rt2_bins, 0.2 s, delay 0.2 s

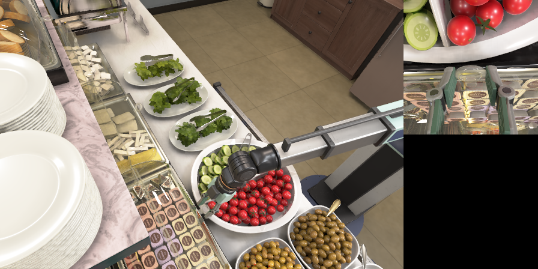R 883 -184 864, 44 0 -90, 0 100 0, 38. Base. Camera 1139 54 1717, -38 -48 -79, -85 51 10

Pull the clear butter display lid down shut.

0 127 128 131 128 127 128 128 128 128 128
